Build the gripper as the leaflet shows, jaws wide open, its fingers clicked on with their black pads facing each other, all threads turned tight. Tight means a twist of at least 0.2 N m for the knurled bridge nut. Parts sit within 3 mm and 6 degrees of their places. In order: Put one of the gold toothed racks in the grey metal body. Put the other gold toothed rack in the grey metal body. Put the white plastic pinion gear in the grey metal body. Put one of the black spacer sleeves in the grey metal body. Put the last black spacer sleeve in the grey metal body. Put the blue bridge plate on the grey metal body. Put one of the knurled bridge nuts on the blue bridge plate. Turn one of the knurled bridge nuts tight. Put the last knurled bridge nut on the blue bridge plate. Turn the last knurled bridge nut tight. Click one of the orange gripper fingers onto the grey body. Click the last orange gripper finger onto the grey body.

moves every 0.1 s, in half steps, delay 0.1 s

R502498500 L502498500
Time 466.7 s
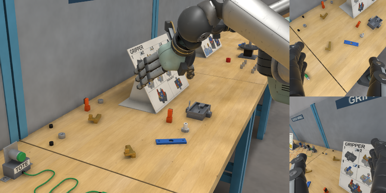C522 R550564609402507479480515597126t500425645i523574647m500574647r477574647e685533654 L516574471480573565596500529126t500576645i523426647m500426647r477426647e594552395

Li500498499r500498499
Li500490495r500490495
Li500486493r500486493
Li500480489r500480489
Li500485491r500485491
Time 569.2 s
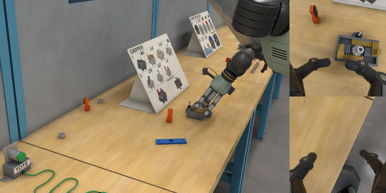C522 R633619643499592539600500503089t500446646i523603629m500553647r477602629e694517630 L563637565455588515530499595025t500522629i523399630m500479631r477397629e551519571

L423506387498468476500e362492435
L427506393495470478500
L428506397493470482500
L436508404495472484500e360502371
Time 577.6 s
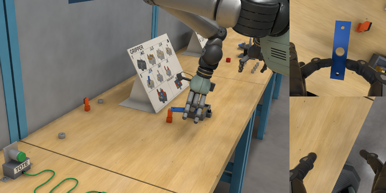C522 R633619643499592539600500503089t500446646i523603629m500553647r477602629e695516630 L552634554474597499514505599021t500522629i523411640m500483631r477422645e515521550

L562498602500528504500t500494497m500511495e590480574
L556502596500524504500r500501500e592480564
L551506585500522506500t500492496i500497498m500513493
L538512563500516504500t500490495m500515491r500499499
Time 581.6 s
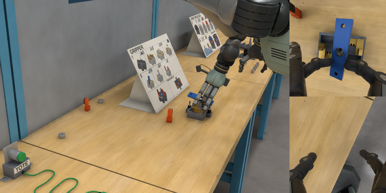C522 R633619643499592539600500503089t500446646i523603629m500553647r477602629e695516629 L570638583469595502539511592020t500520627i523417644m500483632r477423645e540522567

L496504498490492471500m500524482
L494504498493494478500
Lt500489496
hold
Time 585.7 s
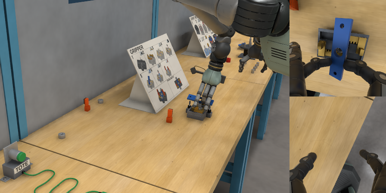C522 R633619643499592539600500503089t500446646i523603629m500553647r477602629e695516630 L570639583483598495537511592019t500519626i523417644m500482632r477423645e530522562

Lm500525481
hold
L500502500498500496500
L498506500498500494500
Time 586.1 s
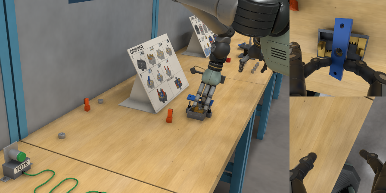C522 R633619643499592539600500503089t500446646i523603629m500553647r477602629e695516629 L570639583483598495537511592019t500519626i523417644m500482632r477423645e530522562

L498508500
L498508498
L500508498
L500510498t500491498m500525480
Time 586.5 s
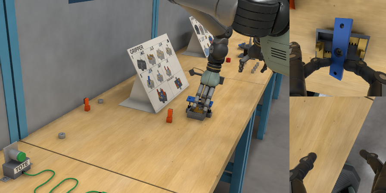C522 R633619643499592539600500503089t500446646i523603629m500553647r477602629e695516629 L570641584485599494537511592019t500519626i523417644m500482632r477423645e529524561

L500514498
L500520498
L500524498
L500530496t500491497m500525486
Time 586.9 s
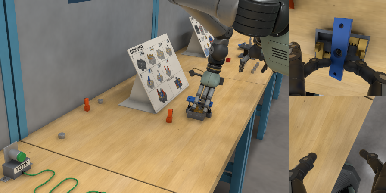C522 R633619642499592539600500503089t500446646i523603629m500553647r477602629e694516630 L570642584485599495537511592020t500519625i523417644m500480630r477423645e529524562

L500534496
L500536496
L500536496m500525490
hold
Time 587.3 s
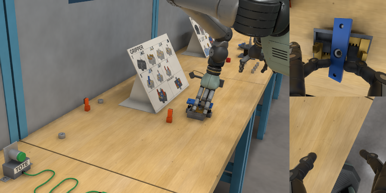C522 R633619642499592539600500503089t500446646i523603629m500553647r477602629e694516630 L570644584485599494537511592021t500518623i523417644m500479628r477423645e530527562

hold
L498516496
L498510496
L498502498
L498492498
L498484498
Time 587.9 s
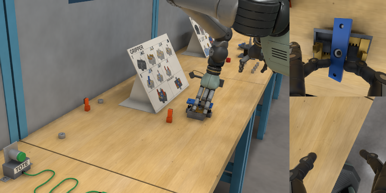C522 R633619643499592539600500503089t500446646i523603629m500553647r477602629e695516630 L570643584485599494537511592020t500519625i523417644m500481630r477423645e529526562

L498478498t500490496i500494496m500525485
L500478498
L500482498
Le502490500
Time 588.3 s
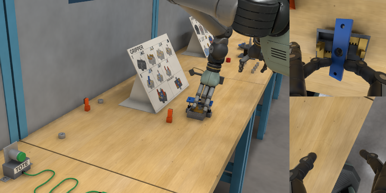C522 R633619643499592539600500503089t500446646i523603629m500553647r477602629e695516629 L570640584486599494537511592019t500519626i523416643m500482632r477423645e529523561

L500496498
hold
hold
L500492498
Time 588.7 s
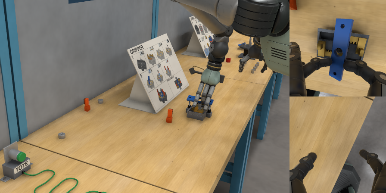C522 R633619643499592539600500503089t500446646i523603629m500553647r477602629e695516630 L570639584485599494537511592019t500519626i523416643m500482632r477423645e529522561

L498484496
L493478492
L483476485
L461480476498502500500t500490497m500525482
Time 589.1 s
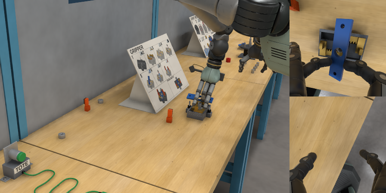C522 R633619643499592539600500503089t500446646i523603629m500553647r477602629e695516630 L569636583485599494537511592019t500519626i523416643m500482632r477423645e528520560

L442488464498504502500
L429494455500506502500
L421496451500506504500
L419498449498504504500e438508436
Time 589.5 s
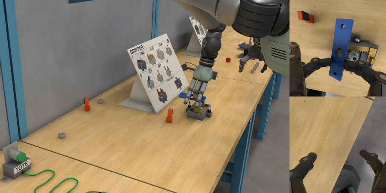C522 R633619643499592539600500503089t500446646i523603629m500553647r477602629e695516630 L558633577484599494540512591019t500519626i523416643m500482632r477423645e519517552

L419500449498506504500e438514430
L421500449498506504500e444506428
L419498451498506504500e451496427
L423502453500506504500e451510421
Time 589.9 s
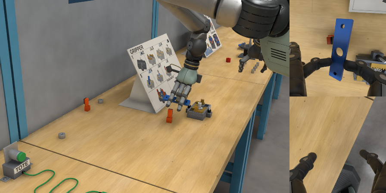C522 R633619643499592539600500503089t500446646i523603629m500553647r477602629e695516629 L538634565481598494544514589019t500519626i523416643m500482632r477423645e504518533

L425506453500506504500e453524417
L429514451498504504500
L433520458498504502500e469528426
L438526462498504502500e474538432
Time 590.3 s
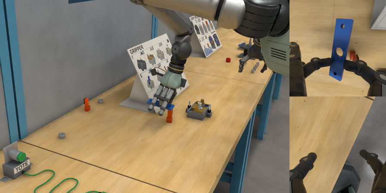C522 R633619642499592539600500503089t500446646i523603629m500553647r477602629e695516629 L521636556479598494547515587019t500519626i523416643m500482632r477423645e495523515

L442530462500504504500e480534437
L450532467500504504500e485536445
L458534471e489540455
L471534480500502502500t500492498i500496497m500523483e494534472
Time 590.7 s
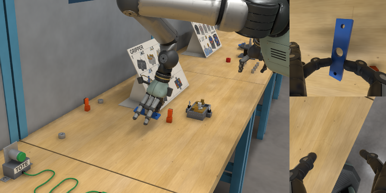C522 R633619642499592539600500503089t500446646i523603629m500553647r477602629e695516629 L510642550477597494549516586019t500519626i523416643m500482632r477423645e492529505

L485534489t500493499m500521485e499532486
L494528496t500494499m500519486r500501500e498526496
L502520498t500498500m500513490
L504510498t500497500
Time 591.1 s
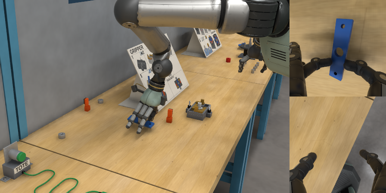C522 R633619642499592539600500503089t500446646i523603629m500553647r477602629e695516629 L505649547477597494550517585020t500520627i523417643m500482632r477423645e491536500

Lt500496499m500513491r500499500
Lm500512492
hold
hold
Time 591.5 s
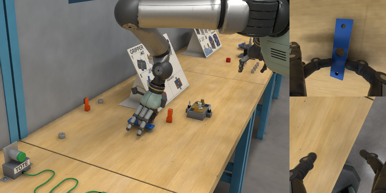C522 R633619642499592539600500503089t500446646i523603629m500553647r477602629e695516629 L506651547477597495549517585021t500522628i523417643m500483631r477422645e491537501

hold
L502496500
L504496502
hold
hold
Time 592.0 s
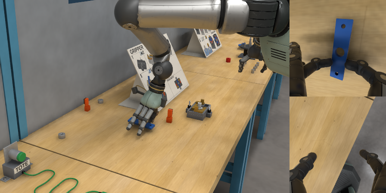C522 R633619642499592539600500503089t500446646i523603629m500553647r477602629e695516629 L506651547477597495549517585021t500522628i523417643m500483631r477423645e491537501

Lt500494497m500511493
hold
L502504498
L502514498
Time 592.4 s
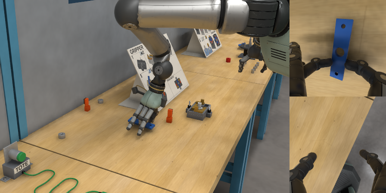C522 R633619642499592539600500503089t500446646i523603629m500553647r477602629e695516629 L506651547477597495549517585021t500521628i523417643m500483631r477423645e491537501

L502518498e502518504
L502514500e500524496
L500506498
hold
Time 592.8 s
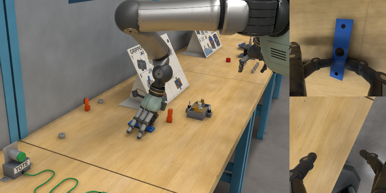C522 R633619643499592539600500503089t500446646i523603629m500553647r477602629e695516629 L506654547477597495549517585021t500521628i523417643m500483631r477422645e491540501

L502500498t500493497m500513493
Lt500491496m500515492
Lt500490495m500517490
Lt500495498i500497498m500509496
Lt500501500i500499500m500501500
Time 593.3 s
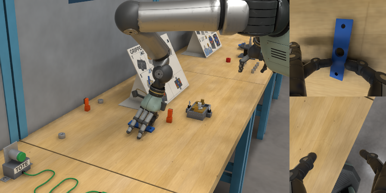C522 R633619642499592539600500503089t500446646i523603629m500553647r477602629e695516629 L506654547477597494549517585020t500521627i523417644m500483631r477422645e491540501

Lm500499500
L500500498t500502501
Lm500499500
Lt500502500m500498500r500498499
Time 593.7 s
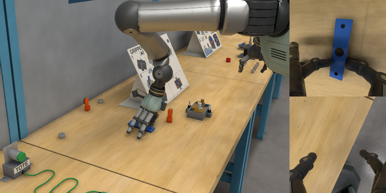C522 R633619643499592539600500503089t500446646i523603629m500553647r477602629e695516629 L506654547477597495549517585023t500523628i523416643m500482631r477422645e491541501

Lt500506501i500496497m500493500r500494497
Lt500511502i500489493m500489500r500487493
Lt500512503i500486490m500492500r500485491
Lt500512503r500486491
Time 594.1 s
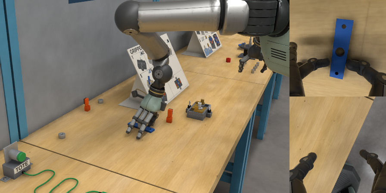C522 R633619642499592539600500503089t500446646i523603629m500553647r477602629e695516629 L506654547477597495549517585035t500527628i523410639m500474631r477414641e491540500

Lt500511503i500491493r500487491
Li500494495r500491493
Li500496496
Li500498498r500497497
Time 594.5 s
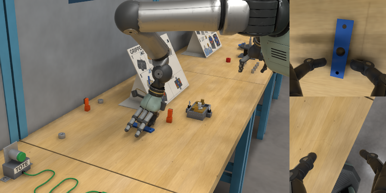C522 R633619642499592539600500503089t500446646i523603629m500553647r477602629e695516629 L506654547477597495549516585043t500533628i523399631m500472631r477400631e491540500

hold
Li500496496
Lt500505503i500496496
Lt500504503
L502502502502502500500i500497498
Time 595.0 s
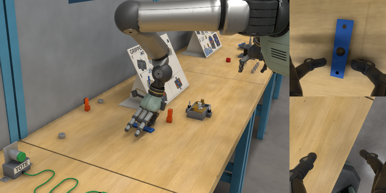C522 R633619642499592539600500503089t500446646i523603629m500553647r477602629e695516629 L506654547477597495549516585044t500533628i523400632m500472631r477398629e491540500

L502502502508504501500
L502502502514506501500t500504503
L500502500516506499500t500503502
L500500500514506499500t500502502
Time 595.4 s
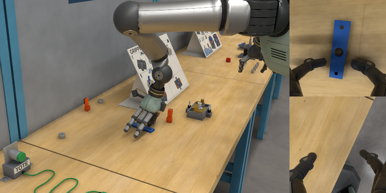C522 R633619643499592539600500503089t500446646i523603629m500553647r477602629e695516629 L505654548478597505553508585045t500534630i523398629m500472631r477397629e490540492

L500498500510504501500t500501501
L502498500506502500500t500500501
Lt500499500
Lt500498499
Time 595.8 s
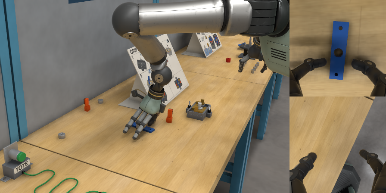C522 R633619642499592539600500502089t500446646i523603629m500553647r477602629e695516629 L505654548478597510554504584046t500535631i523398629m500472631r477397629e490540488

Lt500497499
Lt500497499
L500502496t500497499m500504500
L500506496502502500500t500497499m500505500
L500506496t500497499m500505500
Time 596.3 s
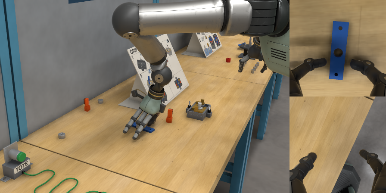C522 R633619642499592539600500503089t500446646i523603629m500553647r477602629e695516629 L505654548478597510555504584041t500532629i523398629m500473631r477397629e491541487

L500504496t500495500m500505500
Lt500495500m500505500
Lt500495501m500505500
Lm500505500
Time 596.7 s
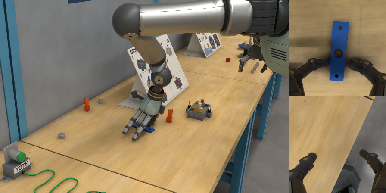C522 R633619642499592539600500503089t500446646i523603629m500553647r477602629e695516629 L505655548478597511555503583031t500528628i523398629m500479631r477397629e491541487

Lt500496501m500505500
Lt500496500m500505500
Lt500501500m500501499
Lt500496498i500502502m500509495r500503503
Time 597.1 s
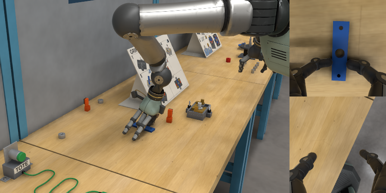C522 R633619642499592539600500503089t500446646i523603629m500553647r477602629e695516629 L505654548478597512555503583024t500525629i523398629m500483631r477397629e491541487

Lt500490496i500506505m500517490r500505504
Lt500486494m500521487r500506505
Li500506505r500506505
L502498496t500484493i500506505m500522487r500506505
L502494498i500507505r500506505
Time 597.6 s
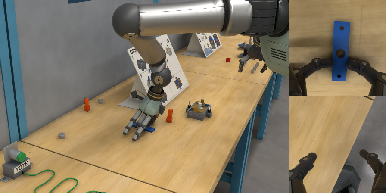C522 R633619642499592539600500503089t500446646i523603629m500553647r477602629e695516629 L505655548478597511555503583022t500524628i523404635m500485630r477401632e491541487

L502482500t500485493i500507505r500506505
L502464500r500506505
L510440503t500489494i500506503m500518489r500507505
L525412514500498500500t500493497i500505503m500513494r500506504
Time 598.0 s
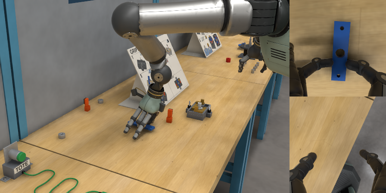C522 R633619643499592539600500503089t500446646i523603629m500553647r477602629e695516629 L505649548478597511555503583021t500524629i523411640m500484631r477407637e490538484

L550410527500496500500t500492496i500504502m500513493
L581430547500494500500t500490495i500505502m500516491r500502501e500466602
L602452561500494502500t500489494i500504502m500518489r500502501e513464647
L608462565500494502500t500487493i500504502m500520488r500502501e530452666
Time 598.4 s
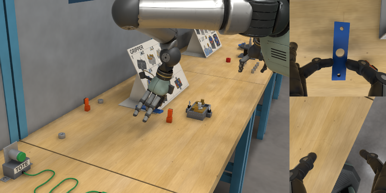C522 R633619642499592539600500502089t500446646i523603629m500553647r477602629e694516630 L518633555478597511553502585021t500524629i523418643m500485631r477413641e491531502

L610466563500492500500t500486492i500504502m500521486r500503502e552438668
L612464561500492500500t500485492i500503501m500522486r500503502e574426665
L612462559500492500500e593430650
L610464561500492500500i500501500r500500499e604436631
